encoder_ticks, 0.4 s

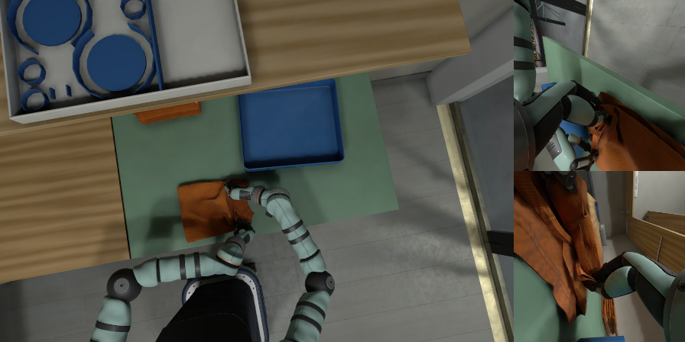R joints 38 40 -20 81 111 -58 -77, 605 -180 37, 57 28 -77, 0 94 35, 0, tips 11 37 103, 19 44 105, 4 44 105. L joints 91 4 -84 80 67 -74 19, 463 -181 38, 57 28 -77, 0 94 34, 0, tips 14 -37 103, 18 -49 106, 4 -39 103. Torso joints 213. Base. Camera 503 -248 1244, 11 -2 -99, -18 -98 0
2480,2501,1824,2974,3310,1390,1177,0,11,37,103,19,44,105,4,44,105,3083,2099,1092,2953,2815,1209,2261,0,14,-37,103,18,-49,106,4,-39,103,213,0,0,2048

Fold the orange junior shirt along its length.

2488,2491,1814,2974,3292,1401,1187,0,15,49,97,17,35,101,3,38,102,3078,2121,1091,2978,2814,1207,2264,0,15,-51,97,17,-34,100,4,-38,102,213,-2,-11,2048
